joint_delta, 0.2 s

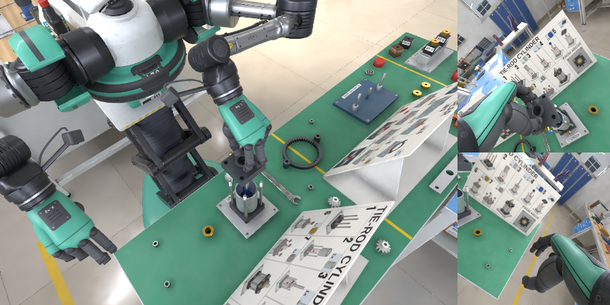R joints 104 97 -85 133 78 -68 34, 417 -321 212, -2 1 -100, 100 9 -2, 52, tips 15 13 124, 24 80 126, 6 80 125, -10 40 66, -22 39 59. L joints 100 28 -77 111 60 -95 76, 489 0 246, 1 -1 -100, -100 3 -1, 24, tips 15 -26 124, 25 -66 126, 5 -64 125, -10 -43 56, -22 -42 51. Torso joints 234. Base. Camera 756 -223 733, -50 34 -80, 65 76 -8

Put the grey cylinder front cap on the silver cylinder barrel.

Rt500500500i500500500r500501500l500499500 L492502494504490502508485t505466486i496520493m501514493r500500500l501500500 B500500500
